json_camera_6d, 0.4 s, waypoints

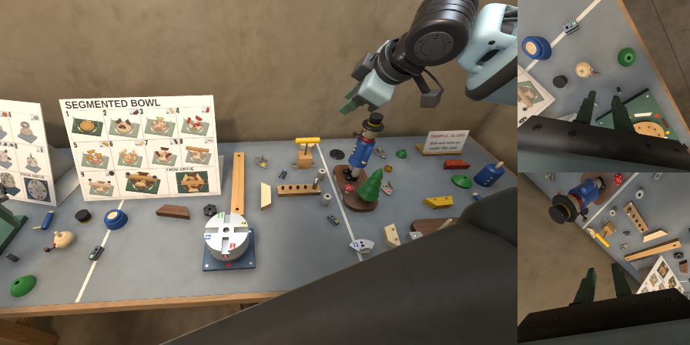R 199 -156 506, -21 18 96, -46 85 -26, 28. L -570 123 509, 1 70 72, -72 50 -48, 30. Base. Head -20 45. Camera 571, 0 -70 -71
{"right": {"position": [0.199, -0.156, 0.506], "rotation": [0.864, 0.495, 0.094, -0.459, 0.850, -0.257], "gripper": 0.028}, "left": {"position": [-0.570, 0.123, 0.509], "rotation": [0.690, 0.512, -0.512, -0.724, 0.499, -0.476], "gripper": 0.030}, "base": [0.000, 0.000, 0.000], "head": [-0.356, 0.794]}

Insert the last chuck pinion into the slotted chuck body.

{"right": {"position": [0.201, -0.156, 0.506], "rotation": [0.863, 0.496, 0.095, -0.460, 0.850, -0.257], "gripper": 0.029}, "left": {"position": [-0.569, 0.122, 0.509], "rotation": [0.690, 0.512, -0.512, -0.724, 0.497, -0.478], "gripper": 0.030}, "base": [0.001, 0.009, 0.046], "head": [-0.354, 0.793]}
